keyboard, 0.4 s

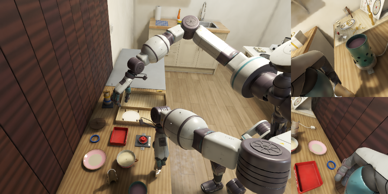R -121 695 839, -1 100 0, -79 -1 -61, 36, tips 21 30 153, 34 86 155, 9 86 155. L 98 782 470, 0 100 -1, -15 1 99, 16, tips 21 -32 152, 23 -83 154, 9 -54 80. Camera 900, 3 61 79, 100 -4 0

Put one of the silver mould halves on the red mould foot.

L> a11 r13 w31 e16 x14 middle 0 -2 -1
